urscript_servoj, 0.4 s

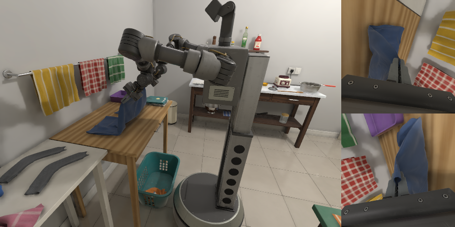R joints 108 31 -123 119 -57 -43 84, 606 -230 343, 71 -2 -70, -70 1 -72, 3. L joints 106 10 -120 110 -65 -39 98, 612 101 342, 71 -1 -70, 70 -2 71, 3. Torso joints 794. Base. Camera 129 993 714, 18 -89 -42, -98 -21 2
servoj([1.8780, 0.5383, -2.1544, 2.0736, -1.0007, -0.7573, 1.4586]) # right
rq_move(248) # right
servoj([1.8534, 0.1809, -2.0917, 1.9209, -1.1373, -0.6768, 1.7022]) # left
rq_move(248) # left
set_torso([0.794])
set_base([0.000, 0.000, 0.0000])

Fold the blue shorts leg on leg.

servoj([1.7963, 0.5458, -2.2029, 2.1565, -1.0107, -0.8272, 1.5286]) # right
rq_move(254) # right
servoj([1.7769, 0.1088, -2.1311, 2.0058, -1.2098, -0.7161, 1.8893]) # left
rq_move(254) # left
set_torso([0.793])
set_base([0.000, 0.000, 0.0004])
